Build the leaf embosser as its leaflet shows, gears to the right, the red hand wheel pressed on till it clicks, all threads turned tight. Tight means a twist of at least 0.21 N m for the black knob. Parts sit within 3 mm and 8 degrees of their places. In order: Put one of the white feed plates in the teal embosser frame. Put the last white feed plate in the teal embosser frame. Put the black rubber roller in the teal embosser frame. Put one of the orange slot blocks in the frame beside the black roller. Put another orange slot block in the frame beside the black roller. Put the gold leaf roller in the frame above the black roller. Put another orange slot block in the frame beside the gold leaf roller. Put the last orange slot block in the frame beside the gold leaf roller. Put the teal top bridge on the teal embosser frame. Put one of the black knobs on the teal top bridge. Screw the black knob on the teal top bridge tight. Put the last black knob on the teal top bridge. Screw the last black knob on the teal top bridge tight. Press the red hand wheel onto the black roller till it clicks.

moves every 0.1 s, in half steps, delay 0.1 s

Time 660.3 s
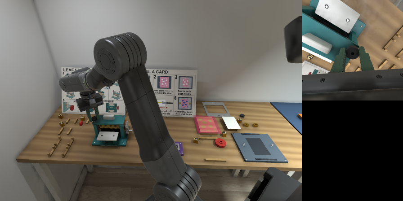C534 R428642412500600500418500443026e480539351

hold
hold
R502500499500546500500
R502500499500592500500
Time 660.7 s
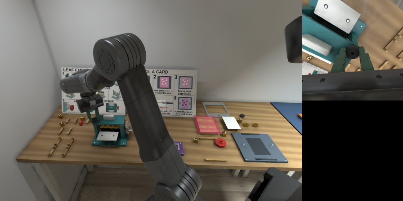C534 R428644412500600500418500443026e480539351

R502500499500606500500
R502500499500608500500
R502500499500608500500
R501500497500608500500
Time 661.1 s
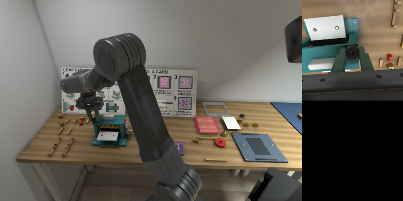C534 R428644412500600500401500515025e480539351

R501500497500608500500
R501500497500606500500
R499500498500606500500
R500500500500608500500
